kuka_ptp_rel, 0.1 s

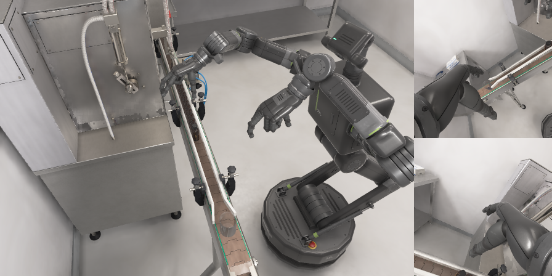R joints 115 35 -78 83 67 -68 57, 649 -128 1176, 33 24 -91, 94 -3 33, 96, tips 15 -12 123, 24 105 124, 6 106 125, -10 40 66, -21 39 60. L joints 146 44 -91 98 -79 97 -126, 436 192 1240, 0 0 -100, -100 0 0, 96, tips 15 12 123, 24 -105 124, 6 -106 125, -10 -40 66, -21 -39 60. Torso joints 224. Camera 757 784 1884, -15 -68 -72, -97 26 -4

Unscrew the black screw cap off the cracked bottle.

R: PTP_REL {A1 0.06, A2 -0.77, A3 0.51, A4 -0.83, A5 1.04, A6 -3.54, A7 -1.61}
L: PTP_REL {A1 0.06, A2 -0.03, A3 0.03, A4 -0.08, A5 0.02, A6 0.05, A7 -0.04}
